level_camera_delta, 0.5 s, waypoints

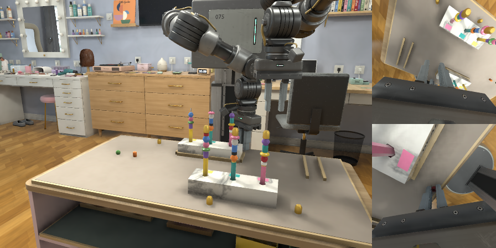R 211 329 949, 0 100 1, -46 -1 89, 12. L 233 139 718, 0 100 0, -100 0 8, 24. Base. Camera 355, 0 25 97, 100 0 0

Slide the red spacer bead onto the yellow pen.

R394344484500461500498 L500500500500500500500 B500500500
